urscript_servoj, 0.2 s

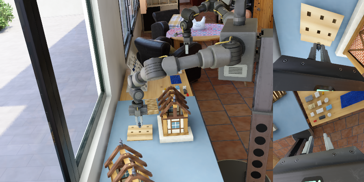R joints 126 56 -126 119 -76 15 -45, 441 -398 336, 0 0 -100, 23 -97 0, 34. L joints 88 33 -122 78 -57 4 67, 570 332 103, 0 0 -100, -94 -34 0, 14. Torso joints 818. Base. Camera -29 1596 978, 39 -82 -42, -92 -38 -10
servoj([2.2029, 0.9726, -2.2042, 2.0787, -1.3231, 0.2556, -0.7791]) # right
rq_move(177) # right
servoj([1.5274, 0.5710, -2.1260, 1.3614, -0.9937, 0.0738, 1.1687]) # left
rq_move(222) # left
set_torso([0.818])
set_base([0.000, 0.000, 0.0000])

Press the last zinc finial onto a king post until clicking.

servoj([2.1976, 0.9728, -2.2055, 2.0780, -1.3194, 0.2501, -0.7795]) # right
servoj([1.6011, 0.5733, -2.0830, 1.5316, -1.0802, 0.0470, 1.3160]) # left
rq_move(254) # left
set_torso([0.820])
set_base([0.000, 0.000, -0.0001])
